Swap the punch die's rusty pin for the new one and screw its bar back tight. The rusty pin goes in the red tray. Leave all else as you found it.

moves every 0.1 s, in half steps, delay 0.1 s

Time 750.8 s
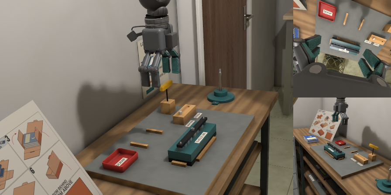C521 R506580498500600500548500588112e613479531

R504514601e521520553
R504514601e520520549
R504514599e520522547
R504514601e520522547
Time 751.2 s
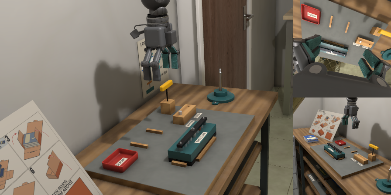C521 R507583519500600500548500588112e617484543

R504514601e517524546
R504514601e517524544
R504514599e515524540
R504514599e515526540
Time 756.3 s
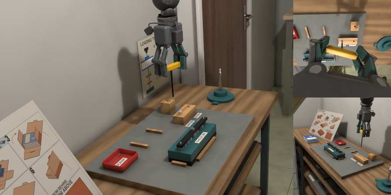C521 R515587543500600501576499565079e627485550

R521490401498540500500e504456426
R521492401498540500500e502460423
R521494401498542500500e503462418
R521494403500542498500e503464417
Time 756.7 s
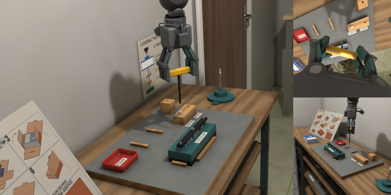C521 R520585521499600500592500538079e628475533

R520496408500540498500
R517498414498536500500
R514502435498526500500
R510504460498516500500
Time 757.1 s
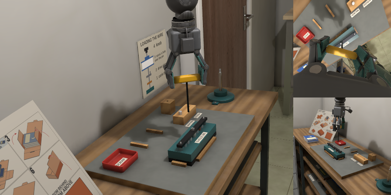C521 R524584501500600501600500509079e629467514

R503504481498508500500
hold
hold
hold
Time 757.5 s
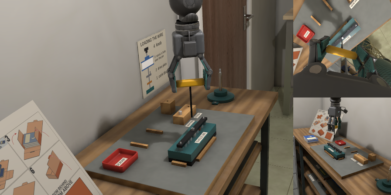C521 R525585496500600500600500501079e629466509

R501514504
R503530504
R501534504e483508509
R500530500
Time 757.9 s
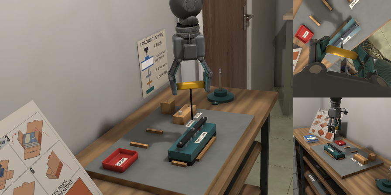C521 R525588496500600500600500501079e627467509

R502522500
R500514500
R500508498
R500506500
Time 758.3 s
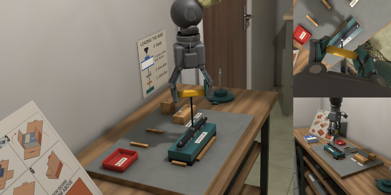C521 R526593497500600500600500501079e625468510

R500504500
R500504500
R500504498
R500506500
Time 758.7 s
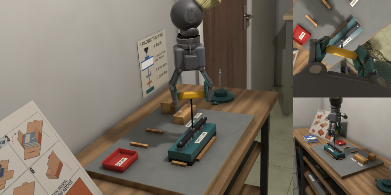C521 R526595497500600500600500501079e624468510

hold
R500502500
hold
hold
R500502500502474500500
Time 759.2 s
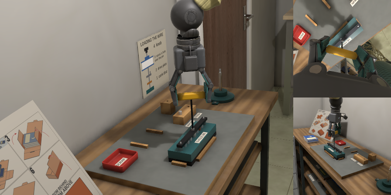C521 R526595497500600500600500501079e623468510

R500502500502446500500e499516555
R500502500500422500500
R500502500498406500500
R500504500500400500500e494542600
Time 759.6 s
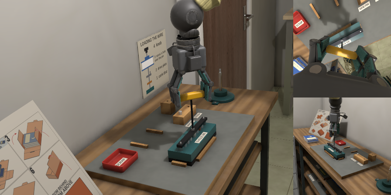C521 R525595496500600501593500536079e623471520

R500504500500400498500
R502504500500398498500
R502504500500398498500e490554589
R502504500500398498500
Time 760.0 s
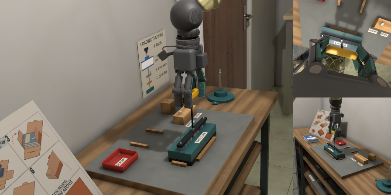C521 R525595496500600500543500590079e622480539

R500504502500398498500
R500504502500398500500e487558571
R502506502500398500500
R500506502500398500500e483558559
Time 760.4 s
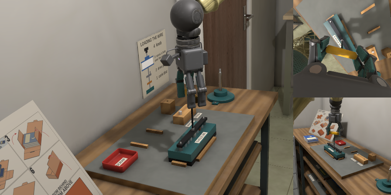C521 R525595496500600500468500595079e620491555

R500506500500398500500
R500506500500398500500e483556547
R500506500500398500500
R500506500500400498500e482554539
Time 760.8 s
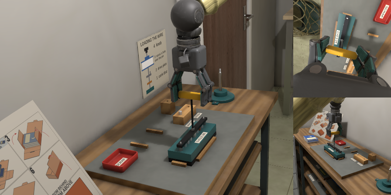C521 R525595496499600500411499546079e617503567

R500506500500398498500
R502506500500398500500e483552535
R502508500500398500500
R502508500500398498500e482550527
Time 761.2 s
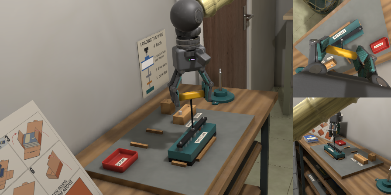C521 R525595496499600500404499472079e614513575

R500508500502400498500e482550525
R500508500500416498500e485540519
R502508502500434498500e490530516
R502508500500456500500e493522509
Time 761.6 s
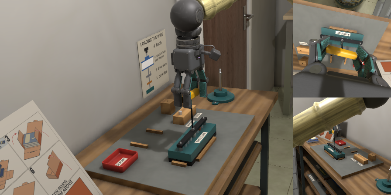C521 R525595496500600500446500416079e611523580

R500508500502476498500
R500508500502490498500
hold
hold
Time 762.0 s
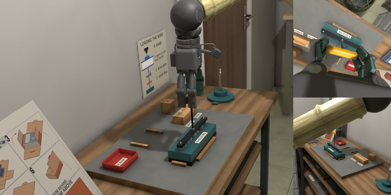C521 R525595496500600500466500406079e610525581

R502506500500500500509
R502504500
R502502498
R502498498
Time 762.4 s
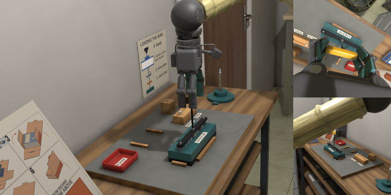C521 R526595496499600500466500406080e611525581

hold
R500498498500500498530
hold
R500500498500500500500
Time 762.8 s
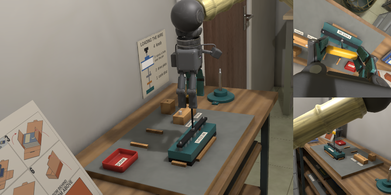C521 R526595496500600500466500406090e610525581

hold
R500500500500504500500
R500500500500526500500
R500500500500552500500e507480493
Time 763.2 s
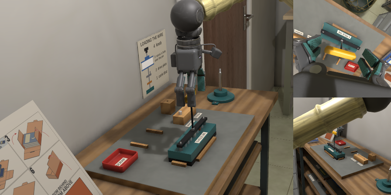C521 R526595496500600500465500406110e610525580

R500498498500576500500
R500500498500594500500e511462480
R500500498500602500500
R500500500500602500500e514456473
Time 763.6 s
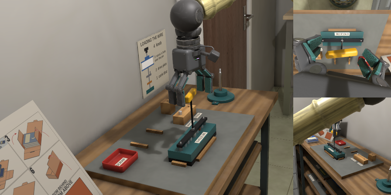C521 R526595496500600500422500438110e612518577

R500498500500602500500
R500498500500602500500e515454469
R500498500500602500500
R498500500500602500500e514452461
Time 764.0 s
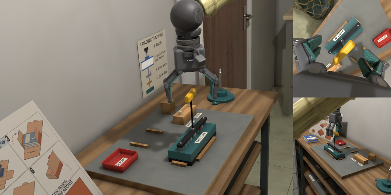C521 R526595496500600500401500511110e615508571

R500500498500602500500e513452457
R500500498500602500500e513450453
R500498500502602500500
R500498500502602500500e513446443
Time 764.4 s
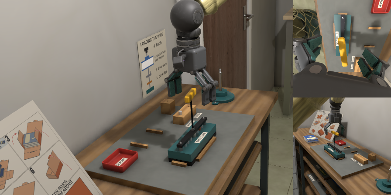C521 R526595496500600499437500578110e619497562

R500498498500602500500
R498500500500602500500e512450435
R498500500500602500500
R500498498500602500500e512448423
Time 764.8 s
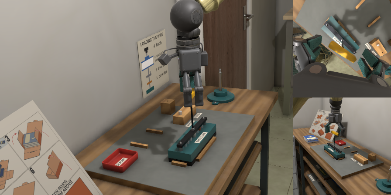C521 R525595496500600500510500600110e621486548

R500498498500602500500
R500500500500602500500e506454414
R500500500500602500500
R500500500500602500500e505462404
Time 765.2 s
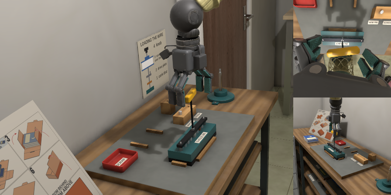C521 R525595496500600500577500564110e623475530

R500498500500600500500
R500498500500596500500e499474403
R500500500500580500500
R500500498500558500500e497488442
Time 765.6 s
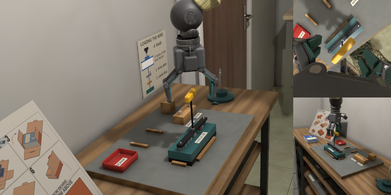C521 R525595496500600500600500493110e623468509

R500500500500530500500
hold
R500500500
hold
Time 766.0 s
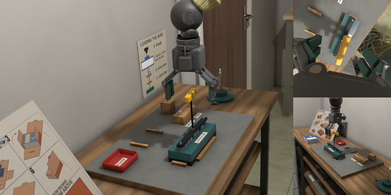C521 R525595496500600500594500465110e623466501

hold
hold
R500500502
R501500504502500500460
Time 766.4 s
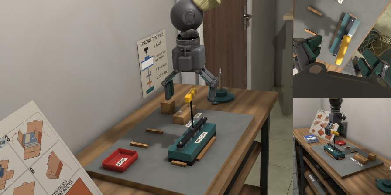C521 R525595496500600500594500466110e623466501

R500500502502500500460
R500500500500500500460
R500500500500500500460
R500500500500500500460
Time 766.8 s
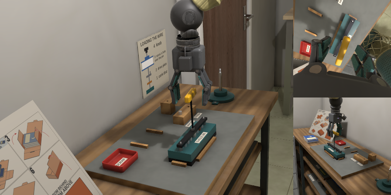C521 R525595497500600500594500466066e623466500

R500500500500500500460
R500500500500500500470
R500500500
R500500500500496500500
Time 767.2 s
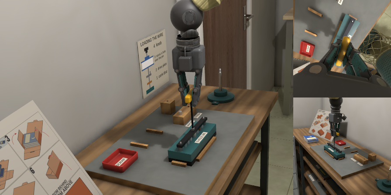C521 R525595497500600500594500466015e623466501

R500500498500472500500
R500502498500444500500e501512559
R500502500500418500500
R500502500498400500500e504530611
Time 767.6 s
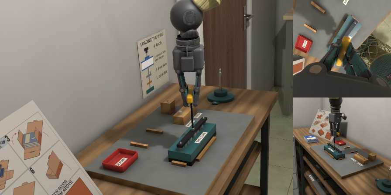C521 R525595497500600501599500487014e623467506

R500502500498392500500
R500502500498390498500e497546618
R500502500498390498500
R502502500498390498500e492556605
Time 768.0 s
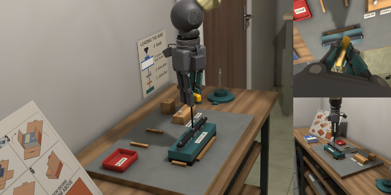C521 R525595497500600501579500561014e623474528

R502502500498390498500
R502502498500392498500e486560589
R502502498500392498500
R502502498500390498500e483562574
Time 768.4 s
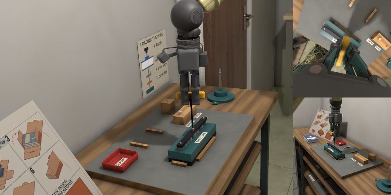C521 R525595496499600500509500600015e621486548

R502502500500390498500
R502502500500390498500e484560561
R502502500500390498500
R502502500500390498500e481558548
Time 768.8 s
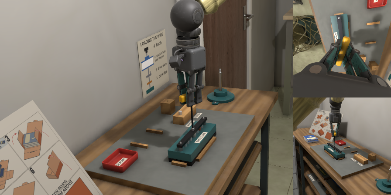C521 R525595496500600500432500573015e618499563

R502502498500390500500
R500502498500392500500e482554539
R500502498500392500500
R500502498500390498509e483554535
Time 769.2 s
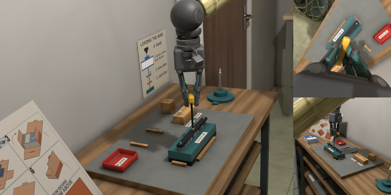C521 R525595496500600501400500500014e615510572

R502500498498390498500
R500500498498394500500e486550529
R500500498500408500500
R502502498500428500500
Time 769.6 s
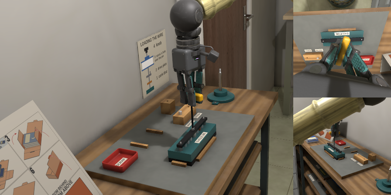C521 R525595496500600500432500427015e612521579

R500502498500454500500e491522509
R500502498500474498500
hold
R502502498500498500540
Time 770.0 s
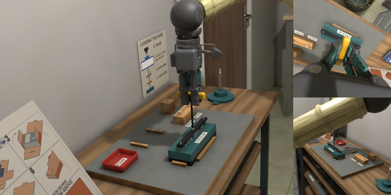C521 R525595496500600500465500406015e610526581

R502502498500500500540
R500500500500500500540
R498500500500500500540
R500500498500502500540
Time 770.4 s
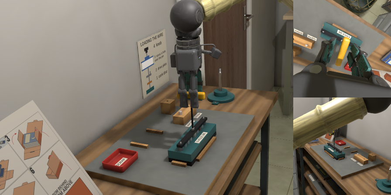C521 R525595496500600500466500406055e610526581

R502500498500502500540
R500498500500500500500
hold
R500500500500504500500
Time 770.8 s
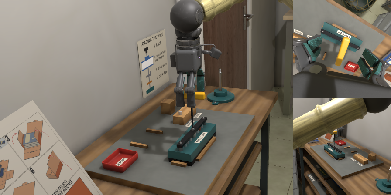C521 R525595496500600500466500406110e610526581

R500500498500526500500
R500500498500552500500e507480491
R500498498500576500500
R500500500500594500500e513462480
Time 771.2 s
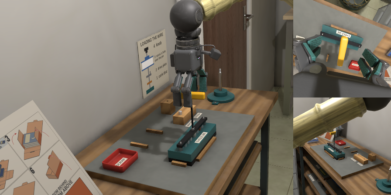C521 R525595496500600500448500415110e611523580

R500498500500602500500
R502498498500602500500e514456475
R500498498500602500500
R500500500500602500500e513454470
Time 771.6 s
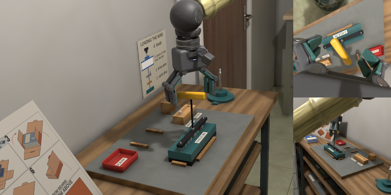C521 R525595496500600500404500472110e614514575

R500500500500602500500
R500498500500602500500e514452461
R500498500500602500500
R500498500500602500500e513452455
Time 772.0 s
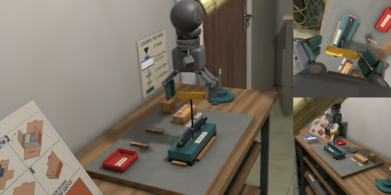C521 R525595496500600500412500548110e617503567

R500498498502602500500
R500500498500602500500e511448444
R500498498500602500500
R500498500500602500500e512448437
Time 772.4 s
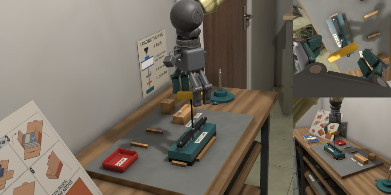C521 R525595496500600500471500596110e620492556

R500498500500602500500
R500500500500602500500e510450425
R500500500500602500500
R500500500500602500500e508454414
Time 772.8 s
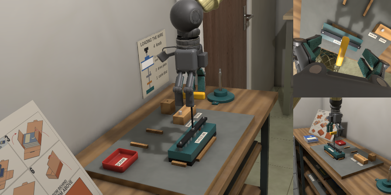C521 R525595496500600500547500588110e622481541

R500498498500602500500
R500498498500602500500e503462406
R500498500500600500500
R500500500500598500500
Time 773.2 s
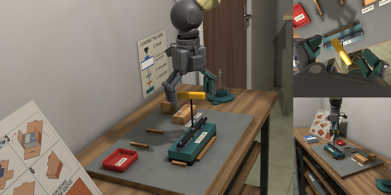C521 R525595496500600500596500529110e623471521

R500500500500580500500e497480419
R500500498500556500500
R500500502500530500500
hold
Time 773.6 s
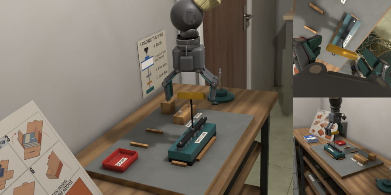C521 R525595496500600500595500470110e623466503

hold
hold
R500500500500500500460
R500500500500500500460
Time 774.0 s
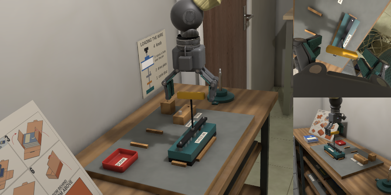C521 R525595496500600500594500466110e623466502

R500500498500500500460
R500500498500500500460
R500500500500498500490
R500500500500498500490
